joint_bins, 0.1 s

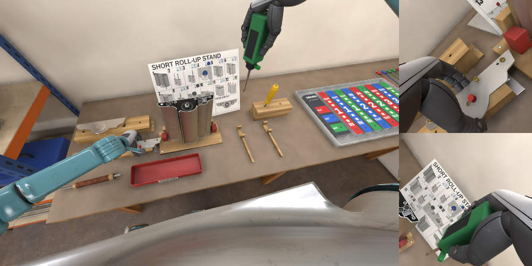R joints 94 61 -59 115 80 -87 35, 471 -253 427, 0 0 -100, 95 31 0, 36, tips 14 20 124, 24 70 125, 6 71 125. L joints 46 41 -75 99 15 -59 68, 489 180 29, 2 0 -100, -100 5 -2, 61, tips 16 -9 124, 24 -85 125, 6 -85 125. Torso joints 360. Base. Camera 119 -17 623, 53 -13 -84, -24 -97 0

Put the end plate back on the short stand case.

128 128 128 128 128 128 128 55 128 128 128 128 128 128 128 128 128 128 128 128 129 129 127 128 123 128 128 128 128 128 128 128 127 128 128 128 128 128
